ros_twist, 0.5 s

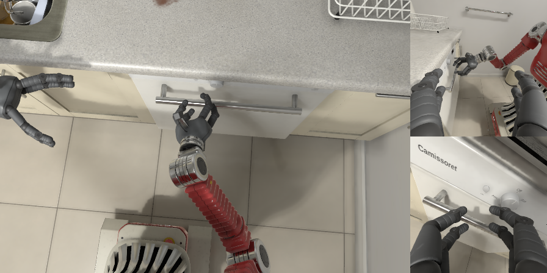R 626 -160 752, 86 1 -51, 26 -86 43, 40, tips 18 -28 147, 18 27 147, -18 27 147, -18 -28 147. L 527 143 937, -12 -96 -27, -99 11 6, 126, tips 18 74 147, 18 -74 147, -18 -74 147, -18 74 147. Camera 318 -213 1694, 23 2 -97, 9 -100 0

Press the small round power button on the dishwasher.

right_twist: {linear: {x: 0.017, y: 0.019, z: -0.001}, angular: {x: 0.00, y: 0.00, z: 0.00}}
right_gripper: {position: 0.040}
right_thumb: {thumb_x: 0.000, thumb_y: 0.000, thumb_z: 0.000}
right_index: {index_x: 0.000, index_y: 0.000, index_z: 0.000}
right_middle: {middle_x: 0.000, middle_y: 0.000, middle_z: 0.000}
right_ring: {ring_x: 0.000, ring_y: 0.000, ring_z: 0.000}
left_twist: {linear: {x: 0.000, y: 0.000, z: 0.000}, angular: {x: 0.00, y: 0.00, z: 0.00}}
left_gripper: {position: 0.126}
left_thumb: {thumb_x: 0.000, thumb_y: 0.000, thumb_z: 0.000}
left_index: {index_x: 0.000, index_y: 0.000, index_z: 0.000}
left_middle: {middle_x: 0.000, middle_y: 0.000, middle_z: 0.000}
left_ring: {ring_x: 0.000, ring_y: 0.000, ring_z: 0.000}
